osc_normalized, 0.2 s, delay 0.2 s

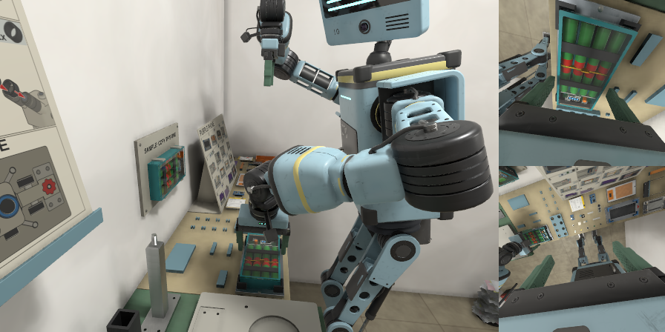R 364 21 446, 0 0 -100, 0 -100 0, 110. L 337 345 52, 1 -27 -96, 100 4 0, 97. Base. Camera 299 942 458, 12 -94 -31, -99 -14 3

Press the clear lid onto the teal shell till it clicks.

[0.000, 0.000, 0.000, 0.000, 0.000, 0.000, -1.00, 0.000, 0.000, 0.000, 0.000, 0.000, 0.000, -0.76, 0.000, 0.000, 0.000]
